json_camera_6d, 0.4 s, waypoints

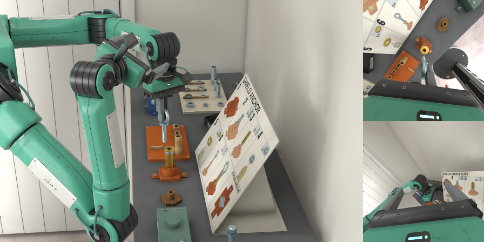R -88 -156 1401, 45 -34 83, 80 57 -20, 110. L -49 -13 1709, 0 89 45, -82 26 -51, 10. Camera 951, 0 -89 -45
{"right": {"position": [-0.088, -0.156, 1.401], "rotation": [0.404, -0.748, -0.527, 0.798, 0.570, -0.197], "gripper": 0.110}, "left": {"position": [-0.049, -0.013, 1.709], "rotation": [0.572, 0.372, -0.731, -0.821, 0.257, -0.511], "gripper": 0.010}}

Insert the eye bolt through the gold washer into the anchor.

{"right": {"position": [-0.088, -0.156, 1.401], "rotation": [0.403, -0.749, -0.527, 0.798, 0.569, -0.198], "gripper": 0.110}, "left": {"position": [-0.036, 0.001, 1.697], "rotation": [0.571, 0.372, -0.732, -0.821, 0.256, -0.510], "gripper": 0.000}}
